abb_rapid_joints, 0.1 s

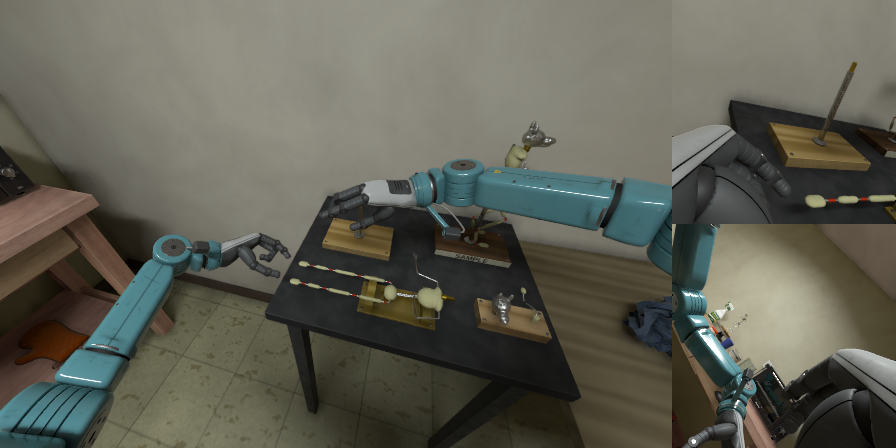R joints 96 45 -101 86 -4 44 70, 529 -69 1066, 20 66 -73, -15 75 64, 49, tips 15 21 125, 21 100 126, 4 71 125. L joints 43 18 -21 66 87 -65 1, 567 82 917, -32 -81 -50, -93 36 0, 28, tips 16 -16 125, 15 -76 125, 6 -43 75. Torso joints 314. Base. Head -6 40. Camera 151 -9 1379, 76 -8 -64, -10 -99 0
T_ROB_R: MoveAbsJ [95.8,44.9,-101.1,86.0,-4.1,43.9,70.2], vmax, fine, tool0;
T_ROB_R: g_MoveTo 49.3;
T_ROB_R: Set_thumb [15.2,21.0,124.8];
T_ROB_R: Set_index [20.8,99.8,126.1];
T_ROB_R: Set_middle [4.4,70.8,125.3];
T_ROB_L: MoveAbsJ [43.5,18.1,-21.3,65.8,87.3,-65.3,0.7], vmax, fine, tool0;
T_ROB_L: g_MoveTo 28.2;
T_ROB_L: Set_thumb [15.6,-16.5,124.6];
T_ROB_L: Set_index [15.5,-75.9,125.3];
T_ROB_L: Set_middle [6.1,-43.4,74.5];
Set_torso [313.8];
Set_base [0.0,0.0,0.0];
Set_head [-6.0,39.9];

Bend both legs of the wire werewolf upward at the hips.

T_ROB_R: MoveAbsJ [101.9,40.1,-106.1,79.6,-11.6,56.0,72.4], vmax, fine, tool0;
T_ROB_R: g_MoveTo 39.6;
T_ROB_R: Set_thumb [15.0,28.8,124.7];
T_ROB_R: Set_index [20.9,103.5,125.4];
T_ROB_R: Set_middle [4.4,65.8,125.3];
T_ROB_L: MoveAbsJ [43.4,18.0,-21.3,65.8,87.1,-65.0,0.6], vmax, fine, tool0;
T_ROB_L: g_MoveTo 28.0;
T_ROB_L: Set_thumb [15.6,-17.1,124.6];
T_ROB_L: Set_index [15.4,-76.2,125.3];
T_ROB_L: Set_middle [6.0,-43.5,75.0];
Set_head [-5.9,39.9];
